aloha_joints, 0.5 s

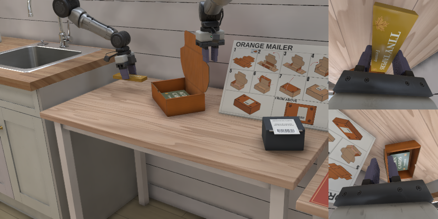R joints 1 71 -55 131 38 -69 -13, 213 -331 1015, -2 0 -100, -96 27 2, 22. L joints -20 39 -50 109 8 -57 -7, 122 183 854, 8 -15 -99, 90 44 0, 49. Torso joints 618. Base. Camera -693 -1498 1395, 48 80 -36, 85 -53 -6
[-0.357, 0.676, -0.879, 1.910, 0.135, -0.996, -0.122, 0.52, 0.020, 1.243, -0.963, 2.280, 0.661, -1.197, -0.225, 0.23, 0.618, 0.000, 0.000, 0.000]

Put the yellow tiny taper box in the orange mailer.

[-0.224, 0.523, -1.008, 1.976, 0.118, -1.248, -0.262, 0.50, 0.020, 1.243, -0.963, 2.281, 0.661, -1.198, -0.225, 0.23, 0.618, 0.000, 0.000, 0.000]
